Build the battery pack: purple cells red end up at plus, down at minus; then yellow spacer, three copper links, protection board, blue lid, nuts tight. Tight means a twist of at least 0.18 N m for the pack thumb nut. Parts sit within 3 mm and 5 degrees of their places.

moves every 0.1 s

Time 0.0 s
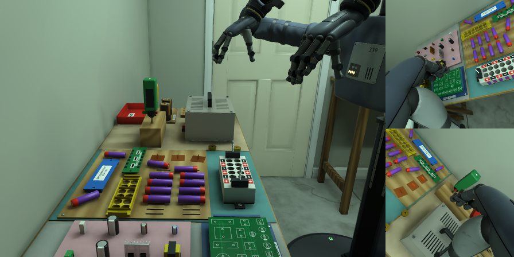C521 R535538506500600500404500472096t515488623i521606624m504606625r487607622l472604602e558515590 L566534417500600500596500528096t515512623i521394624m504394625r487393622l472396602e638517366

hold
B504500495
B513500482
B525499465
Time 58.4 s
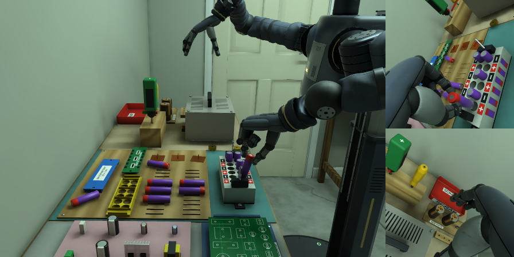C521 R509538546500600500400500507096t515488623i521606624m504606625r487607622l472604602e559515617 L534582417473596508567525430006t516469625i516439626m507457569r490459561l479460556e631515366

L499508500
L501504499
L502502499
L503501500500500499500
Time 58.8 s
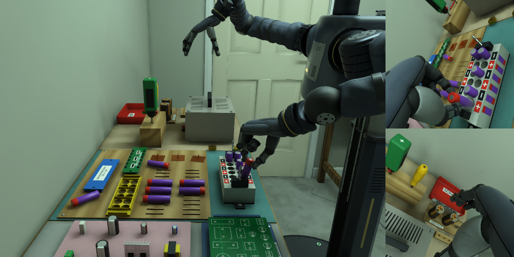C521 R509538546500600500400500507096t515488623i521606624m504606625r487607622l472604602e559515617 L534584416473596507567524430006t516469625i516439626m507457569r490459561l479460556e630515366

L501501500500500497500
L499502501499500495500
L496502501498500493500
L494502501497500491500
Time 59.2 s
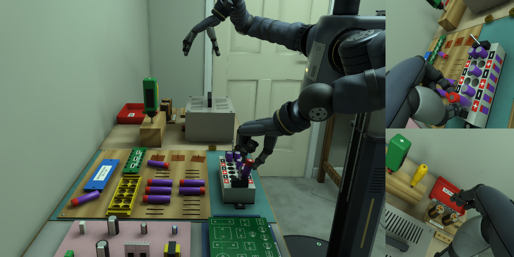C521 R509538546500600500400500507096t515488623i521606624m504606625r487607622l472604602e559515617 L534585417481598506569517429006t516469625i516439626m507457569r490459561l479460556e626514365

L492503502497500489500
L491503502497500489500
L494502501498500493500
hold
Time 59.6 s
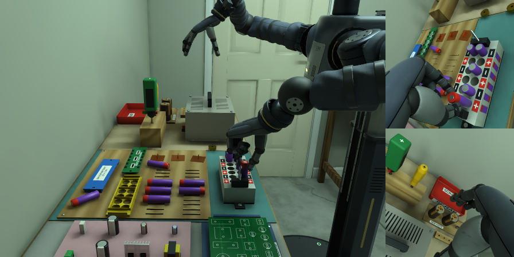C521 R508538546500600500400500507096t515488623i521606624m504606625r487607622l472604602e559515617 L531587417493600503570506429006t516469625i516439626m507457569r490459561l479460556e617516363

hold
hold
hold
L499505501500500498500
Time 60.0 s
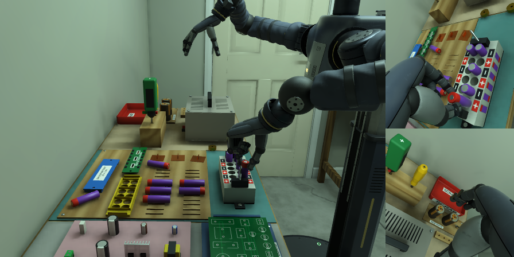C521 R509538546500600500400500507096t515488623i521606624m504606625r487607622l472604602e559515617 L532586417493600502570506429006t516469625i516439626m507457569r490459561l479460556e617516363

L498510501500500497500
L498512501
L500511500t499496499i500504499m500500499
L501506500t500499500i500501500m500500499
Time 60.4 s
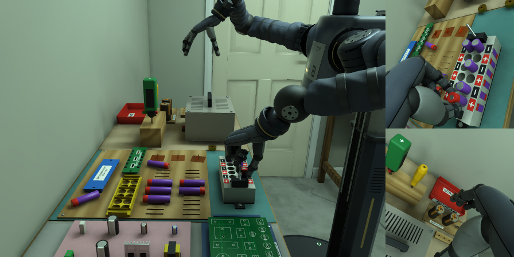C521 R509538546500600500400500507096t515488623i521606624m504606625r487607622l472604602e559515617 L531592417496600502570504429006t515469625i515439626m507456569r490459561l479460556e614517362

Lt500501500i500499500m500500501
Lt500502500i500498500m500500501
Lt501504500i500497500
Lt500505500i499496500
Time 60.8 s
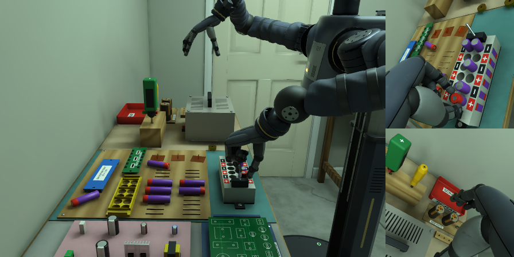C521 R509538546500600500400500507096t515488623i521606624m504606625r487607622l472604602e559515617 L531592417496600502570504429010t516472625i516437626m507456569r490459561l479460556e614517362

Lt500502500i500496500m500500502r500500502l500500502
Li500497499
Li500499499
Lm499500502r500500502l500500502
Lm499500502
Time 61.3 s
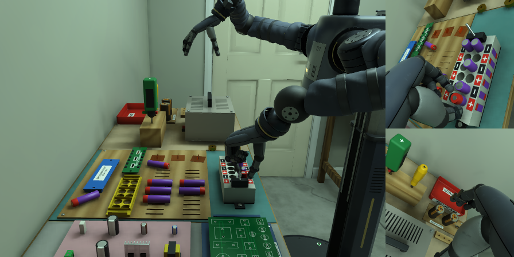C521 R509538546500600500400500507096t515488623i521606624m504606625r487607622l472604602e559515617 L531592417496600502570505429013t516473625i515434625m506456572r490460564l479460558e614517362

L500499500r500500502
L500498500m500500502l500501501
L500493500
L497489502
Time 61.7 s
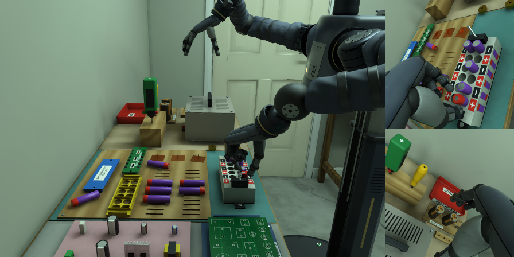C521 R509538546500600500400500507096t515488623i521606624m504606625r487607622l472604602e559515617 L531590417496600502570505429013t516473625i515433625m506457574r490460565l479461559e614517362

L484489512
L469491523
L461497527499502500500
L461501526498505501500
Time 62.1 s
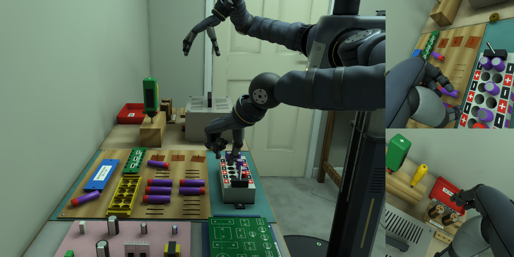C521 R509538546500600500400500507096t515488623i521606624m504606625r487607622l472604602e559515617 L518587427496600502568504427013t516473625i515433625m506457574r490460566l478461559e601524362

L470502522497510503500
L478502518496515505500
L482503515496517505500
L482503515496517505500
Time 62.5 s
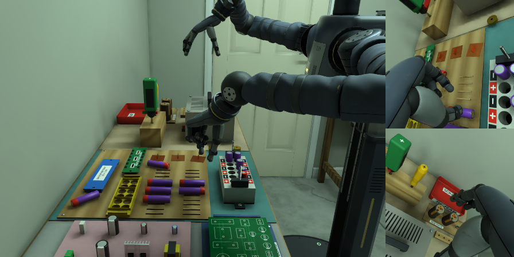C521 R509538546500600500400500507096t515488623i521606624m504606625r487607622l472604602e559515617 L509588433491600498554503416013t516473625i515433625m506457574r490460566l478461559e586533364

L481503515496517506500
L480504514497518506500
L481504514497518506500
L482504514498517507500
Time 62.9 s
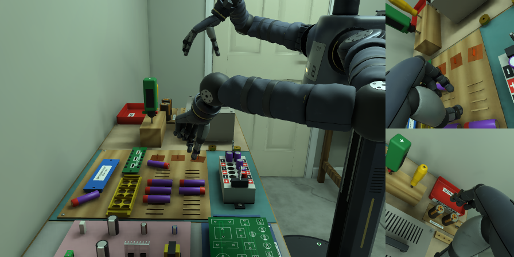C521 R509538546500600500400500507096t515488623i521606624m504606625r487607622l472604602e559515617 L499590441480598497526502403013t516473625i515433625m506457574r490460566l478461559e575539368

L482505514498517507500e479509511
L482506513498517506500e478507512
L481506513499517506500
L481507513499517507500
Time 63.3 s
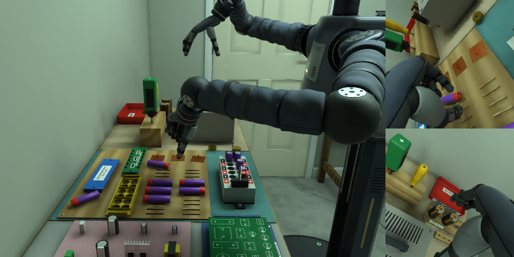C521 R509538546500600500400500507096t515488623i521606624m504606625r487607622l472604602e559515617 L490592446471596501501501400013t516473625i515433625m506457574r490460566l478461559e565543374

L482508513499518507500
L484510512500517507500
L486511510501515506500
L488511508501513505500
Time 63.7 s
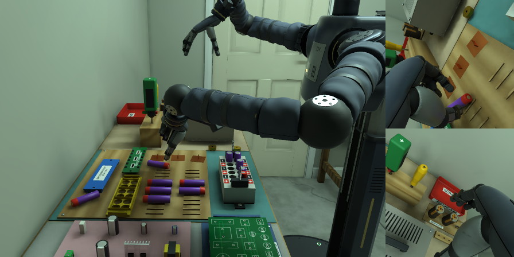C521 R509538546500600500400500507096t515488623i521606624m504606625r487607622l472604602e559515617 L483597452463593509476500403013t516473625i515433625m506457574r490460566l478461559e558548380

L493509505500510504500
L497506502500506502500
L499503500
hold
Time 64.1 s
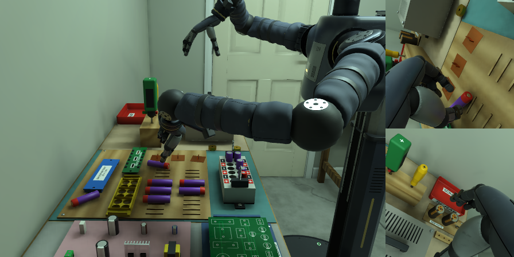C521 R509538546500600500400500507096t515488623i521606624m504606625r487607622l472604602e559515617 L482599453462592512469500405013t516473625i515433625m506457574r490460566l478461559e556550383

L501500500500500501500
hold
L500500500500500500500
hold
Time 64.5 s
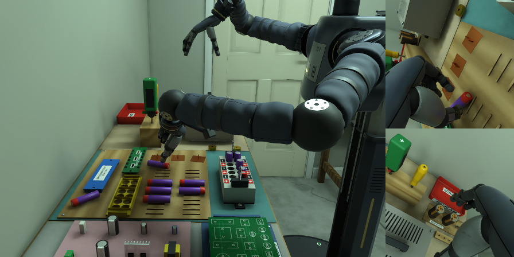C521 R509538546500600500400500507096t515488623i521606624m504606625r487607622l472604602e559515617 L482599453461591513469500405013t516473625i515433625m506457574r490460566l478461559e556550383

L500500500
L500501500
L500507500
L500513501500501500500
L500515501
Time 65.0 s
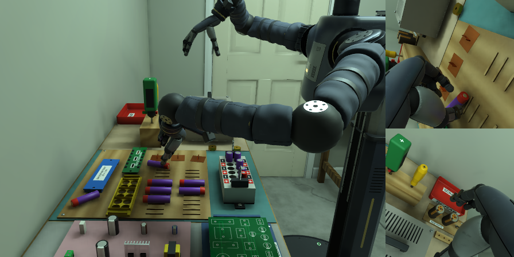C521 R509538546500600500400500507096t515488623i521606624m504606625r487607622l472604602e559515617 L482601453461591513469500405013t516473625i515433625m506457574r490460566l478461559e556551383

L499513500
L500509499
L500505500
L500503500
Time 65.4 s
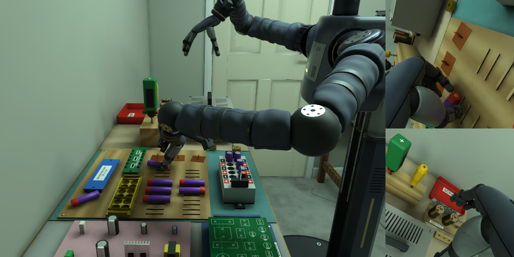C521 R509538546500600500400500507096t515488623i521606624m504606625r487607622l472604602e559515617 L482606453461591513468500405013t516473625i515433625m506457574r490460566l478461559e556553384

hold
Lt500495500i500503500
L500501500t500494500i500504500
Li500504500
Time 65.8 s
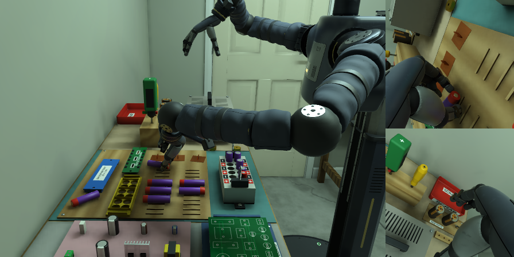C521 R509538546500600500400500507096t515488623i521606624m504606625r487607622l472604602e559515617 L482606453461591513468500405010t515470625i515435625m506457574r490460566l478461559e556553384

Lt500494499i500505500
Lt500494499i500505500
Lt501498500i500502500
Lt501495498i501505498m500500499
